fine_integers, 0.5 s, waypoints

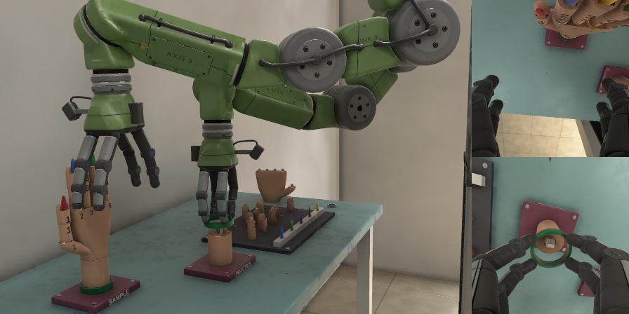R 379 145 911, -1 9 -100, -17 98 9, 37, tips 19 -26 146, 18 27 146, -18 27 146, -18 -27 146. L 437 382 1010, 0 0 -100, 0 -100 0, 126, tips 18 74 147, 18 -74 147, -18 -74 147, -18 74 147. Base. Camera -38 1029 1185, 39 -91 -16, -92 -39 -3
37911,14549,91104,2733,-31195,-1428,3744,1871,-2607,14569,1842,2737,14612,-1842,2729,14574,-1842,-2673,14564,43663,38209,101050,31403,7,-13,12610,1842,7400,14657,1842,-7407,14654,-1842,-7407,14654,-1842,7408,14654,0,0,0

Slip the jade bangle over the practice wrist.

37878,14529,87917,2721,-31098,-2084,2249,1827,-1522,14261,1842,908,14058,-1842,1005,14065,-1842,-963,14072,43655,38205,101053,31420,6,-17,12610,1842,7401,14657,1842,-7409,14653,-1842,-7409,14653,-1842,7408,14653,3,-1,1
